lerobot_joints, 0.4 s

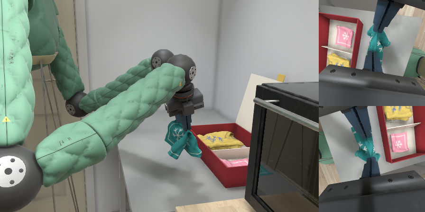R joints -3 39 -13 129 45 -88 -53, 553 -271 203, 25 29 -92, 97 -9 24, 2. L joints 15 1 -46 112 16 -98 -45, 561 -194 203, 20 -33 -92, -97 9 -24, 2. Torso joints 938. Base. Camera 199 -1071 506, 30 92 -26, 95 -31 1
{"right_j1.pos": -3.4, "right_j2.pos": 38.5, "right_j3.pos": -12.5, "right_j4.pos": 128.6, "right_j5.pos": 44.7, "right_j6.pos": -87.5, "right_j7.pos": -52.8, "right_grip.pos": 2, "left_j1.pos": 14.8, "left_j2.pos": 1.1, "left_j3.pos": -46.4, "left_j4.pos": 112.3, "left_j5.pos": 15.8, "left_j6.pos": -98.3, "left_j7.pos": -44.7, "left_grip.pos": 2, "t1.pos": 938.4, "forward.pos": 0.0, "left.pos": 0.0, "turn_left.pos": 0.0}

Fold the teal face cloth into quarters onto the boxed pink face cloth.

{"right_j1.pos": -1.4, "right_j2.pos": 38.1, "right_j3.pos": -12.5, "right_j4.pos": 127.6, "right_j5.pos": 43.8, "right_j6.pos": -87.5, "right_j7.pos": -53.8, "right_grip.pos": 3, "left_j1.pos": 16.5, "left_j2.pos": 0.7, "left_j3.pos": -46.0, "left_j4.pos": 111.2, "left_j5.pos": 15.7, "left_j6.pos": -97.4, "left_j7.pos": -45.3, "left_grip.pos": 3, "t1.pos": 938.2, "forward.pos": 0.0, "left.pos": 0.0, "turn_left.pos": 0.0}
